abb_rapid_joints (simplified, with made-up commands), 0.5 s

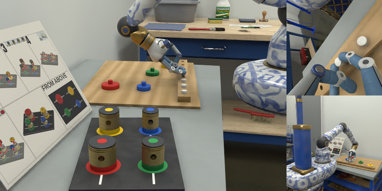R joints 2 58 -8 81 -9 92 -15, 399 -105 66, -80 -14 -59, 58 10 -81, 27, tips 0 29 102, 15 10 147, -14 9 148. Torso joints 579. Base. Camera 314 1125 399, 18 -92 -34, -98 -19 0
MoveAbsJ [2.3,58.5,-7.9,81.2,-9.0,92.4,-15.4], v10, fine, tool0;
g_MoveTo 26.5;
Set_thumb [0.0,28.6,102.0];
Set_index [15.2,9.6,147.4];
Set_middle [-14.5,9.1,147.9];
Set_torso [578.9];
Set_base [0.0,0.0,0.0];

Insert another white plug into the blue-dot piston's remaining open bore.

MoveAbsJ [-7.3,45.8,-11.4,91.2,-6.6,87.0,3.8], v150, fine, tool0;
g_MoveTo 11.5;
Set_thumb [0.0,28.7,101.9];
Set_index [10.2,9.2,145.7];
Set_middle [-9.2,8.9,146.1];
Set_base [0.0,0.1,0.0];
